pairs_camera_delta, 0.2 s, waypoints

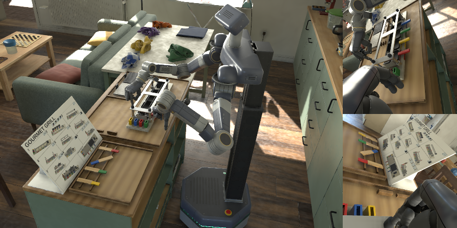R -231 -63 1837, -15 90 40, -68 20 -70, 0, tips 21 44 80, 18 46 124, 6 44 74, -10 40 67, -22 38 60. L -35 42 1539, -3 82 58, 19 57 -80, 66, tips 15 -6 125, 24 -88 126, 6 -87 125, -10 -40 66, -21 -39 59. Base. Camera 1154, 3 -82 -58

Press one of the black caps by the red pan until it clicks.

R: position x=+3 y=+24 z=+19 rotation rx=+2.0 ry=+1.2 rz=-1.7 thumb thumb_x=+0 thumb_y=+0 thumb_z=+0 index index_x=+0 index_y=+1 index_z=+1 middle middle_x=+0 middle_y=+0 middle_z=+0 ring ring_x=+1 ring_y=-1 ring_z=+0 little little_x=+0 little_y=+0 little_z=+0 | L: position x=-2 y=+0 z=+0 rotation rx=-0.1 ry=+0.1 rz=-0.2 thumb thumb_x=+0 thumb_y=+1 thumb_z=+0 index index_x=+0 index_y=+0 index_z=+0 middle middle_x=+0 middle_y=+1 middle_z=+0 ring ring_x=+0 ring_y=+0 ring_z=+0 little little_x=+0 little_y=+0 little_z=+0 | base forward=+0 left=+0 turn_left=+0.0
